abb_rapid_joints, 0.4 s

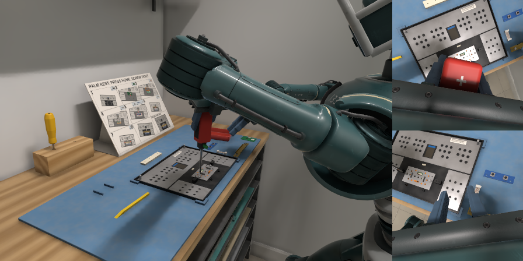R joints 78 62 -78 125 -111 57 -153, 474 -152 122, 51 42 -75, 64 -77 0, 34. L joints 117 33 -103 111 91 -68 54, 474 61 195, 39 -18 -90, -43 -90 0, 42. Torso joints 313. Base. Camera 31 737 458, 53 -78 -33, -81 -58 5
T_ROB_R: MoveAbsJ [77.7,62.0,-77.8,124.7,-111.5,56.6,-152.9], vmax, fine, tool0;
T_ROB_R: g_MoveTo 34.0;
T_ROB_L: MoveAbsJ [117.0,33.0,-103.4,111.0,91.3,-67.9,53.9], vmax, fine, tool0;
T_ROB_L: g_MoveTo 41.8;
Set_torso [313.4];
Set_base [0.0,0.0,0.0];

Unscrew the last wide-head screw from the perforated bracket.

T_ROB_R: MoveAbsJ [77.6,62.0,-77.8,124.8,-111.6,56.6,-152.9], vmax, fine, tool0;
T_ROB_L: MoveAbsJ [116.6,33.0,-103.8,111.6,90.0,-67.5,54.8], vmax, fine, tool0;
T_ROB_L: g_MoveTo 31.9;
